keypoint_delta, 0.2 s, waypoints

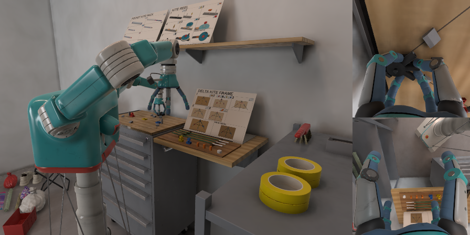R -29 162 837, 0 100 0, -2 0 100, 126, tips 0 -73 123, 72 0 123, 0 72 123, -72 0 123. L -138 387 1745, -1 100 1, 6 1 -100, 29, tips 0 14 122, 28 0 122, 0 -28 123, -14 0 122. Base. Camera 431, 0 24 97, 100 0 0

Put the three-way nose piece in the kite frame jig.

R500500500 L500503500498499515500499486t500491495i484502494m501514496r514502493
